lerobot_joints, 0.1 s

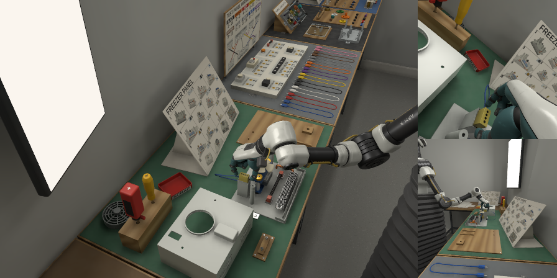R joints 13 21 98 -5 -85 45, 476 -422 99, -1 0 -100, 69 -72 -1, 26, tips 15 18 124, 15 75 126, 7 44 73, -10 41 62, -22 40 56. Torso joints 448. Base. Camera 814 304 927, -22 -73 -64, -95 32 -3
{"j1.pos": 13.0, "j2.pos": 21.3, "j3.pos": 97.8, "j4.pos": -5.4, "j5.pos": -85.4, "j6.pos": 45.2, "grip.pos": 28, "thumb_x.pos": 15.0, "thumb_y.pos": 17.9, "thumb_z.pos": 124.1, "index_x.pos": 14.8, "index_y.pos": 75.2, "index_z.pos": 125.5, "middle_x.pos": 6.5, "middle_y.pos": 43.6, "middle_z.pos": 73.0, "ring_x.pos": -10.0, "ring_y.pos": 40.7, "ring_z.pos": 62.4, "little_x.pos": -22.0, "little_y.pos": 39.8, "little_z.pos": 56.3, "t1.pos": 448.1, "forward.pos": 0.0, "left.pos": 0.0, "turn_left.pos": 0.0}

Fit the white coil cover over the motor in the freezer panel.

{"j1.pos": 13.7, "j2.pos": 21.9, "j3.pos": 99.4, "j4.pos": -4.7, "j5.pos": -87.6, "j6.pos": 44.8, "grip.pos": 27, "thumb_x.pos": 15.0, "thumb_y.pos": 18.3, "thumb_z.pos": 124.1, "index_x.pos": 14.8, "index_y.pos": 75.7, "index_z.pos": 125.5, "middle_x.pos": 6.5, "middle_y.pos": 43.9, "middle_z.pos": 73.6, "ring_x.pos": -10.0, "ring_y.pos": 40.8, "ring_z.pos": 64.2, "little_x.pos": -21.6, "little_y.pos": 39.6, "little_z.pos": 58.2, "t1.pos": 448.2, "forward.pos": 0.1, "left.pos": 0.0, "turn_left.pos": 0.0}
